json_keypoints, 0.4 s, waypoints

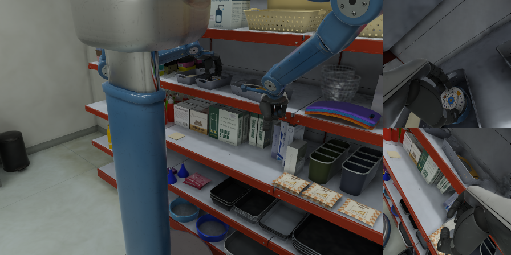R 286 -349 312, 0 -1 -100, 88 47 -1, 15, tips 24 41 155, 25 92 156, 9 62 105, -14 57 94, -30 56 85. L 561 154 407, 29 2 -96, -95 -15 -28, 59, tips 21 -25 177, 34 -103 178, 8 -108 178, -15 -61 80, -31 -59 72. Camera -749 -886 809, 67 63 -40, 68 -73 -1
{"right": {"points": [286.3, -347.6, 431.8, 270.7, -357.0, 312.0, 301.4, -340.6, 311.7], "thumb": [24.1, 41.0, 154.6], "index": [24.5, 92.4, 156.5], "middle": [8.8, 61.8, 105.1], "ring": [-14.1, 57.1, 93.9], "little": [-30.4, 55.7, 84.7]}, "left": {"points": [526.8, 152.1, 521.7, 523.5, 148.6, 395.4, 598.6, 160.1, 418.0], "thumb": [21.4, -24.7, 176.7], "index": [33.7, -102.6, 177.8], "middle": [8.5, -108.1, 178.2], "ring": [-14.7, -60.8, 79.8], "little": [-31.1, -59.1, 72.3]}}

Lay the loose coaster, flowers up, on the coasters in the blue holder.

{"right": {"points": [286.2, -347.6, 431.9, 270.7, -357.1, 312.0, 301.3, -340.7, 311.8], "thumb": [24.0, 41.1, 154.5], "index": [24.1, 92.2, 156.8], "middle": [8.7, 61.8, 105.2], "little": [-29.4, 55.6, 84.4]}, "left": {"points": [529.2, 152.3, 521.4, 522.8, 148.3, 394.2, 603.9, 160.8, 418.5], "thumb": [21.5, -21.8, 176.7], "index": [33.5, -111.2, 177.9], "middle": [8.9, -111.1, 178.2], "ring": [-14.2, -57.2, 87.7], "little": [-30.2, -57.3, 79.4]}}
